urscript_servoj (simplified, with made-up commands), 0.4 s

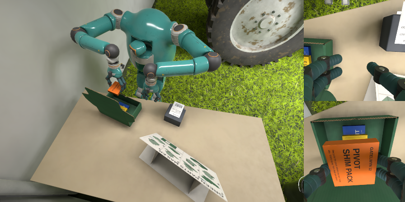R joints 97 35 -68 99 82 -93 -7, 460 -2 239, 22 0 -98, 1 100 0, 71, tips 0 -46 146, 12 41 146, -12 42 147. L joints 87 70 -72 113 96 -87 -28, 419 221 202, 0 1 -100, 1 100 1, 39, tips 0 29 146, 12 -28 147, -12 -27 147. Torso joints 483. Base. Camera 857 442 898, -50 -25 -83, -44 90 0
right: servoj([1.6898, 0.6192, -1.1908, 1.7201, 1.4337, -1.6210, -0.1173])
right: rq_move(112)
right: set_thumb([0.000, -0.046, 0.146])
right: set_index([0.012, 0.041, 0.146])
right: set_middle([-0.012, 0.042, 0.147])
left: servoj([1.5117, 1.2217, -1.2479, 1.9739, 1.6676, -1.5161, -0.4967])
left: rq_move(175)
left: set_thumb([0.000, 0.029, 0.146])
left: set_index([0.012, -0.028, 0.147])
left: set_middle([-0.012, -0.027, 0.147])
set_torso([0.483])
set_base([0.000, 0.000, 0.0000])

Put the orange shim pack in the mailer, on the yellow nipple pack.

right: servoj([1.5937, 0.5709, -1.2584, 1.6436, 1.3203, -1.5273, -0.1624])
right: rq_move(142)
right: set_thumb([0.000, -0.039, 0.146])
right: set_index([0.012, 0.036, 0.146])
right: set_middle([-0.012, 0.036, 0.147])
left: servoj([1.5119, 1.2222, -1.2477, 1.9750, 1.6677, -1.5161, -0.4962])
left: set_middle([-0.012, -0.027, 0.146])
set_base([0.000, 0.000, 0.0002])
